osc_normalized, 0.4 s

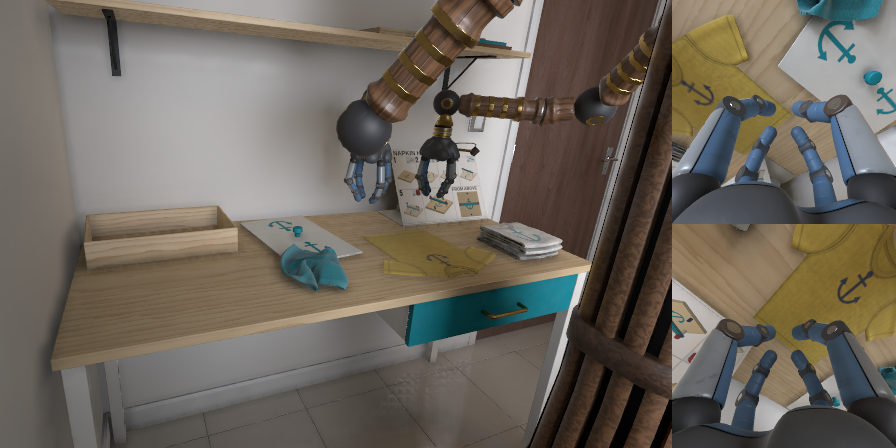R 677 -86 175, 0 0 -100, -2 100 0, 39, tips 0 -30 179, 29 0 179, 0 29 179, -29 0 179. L 665 177 175, 0 0 -100, -2 100 0, 40, tips 0 30 179, 30 0 179, 0 -30 179, -30 0 179. Base. Camera -416 814 498, 85 -42 -32, -42 -90 7

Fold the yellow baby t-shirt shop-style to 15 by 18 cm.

[0.075, -0.036, -0.019, 0.000, 0.000, 0.000, 0.59, 0.000, 0.000, 0.000, 0.000, 0.000, 0.000, 0.000, 0.000, 0.000, 0.000, 0.000, 0.000, 0.092, -0.110, -0.011, 0.000, 0.000, 0.000, 0.59, 0.000, 0.000, 0.000, 0.000, 0.000, 0.000, 0.000, 0.000, 0.000, 0.000, 0.000, 0.000, 0.000, 0.000, 0.000]
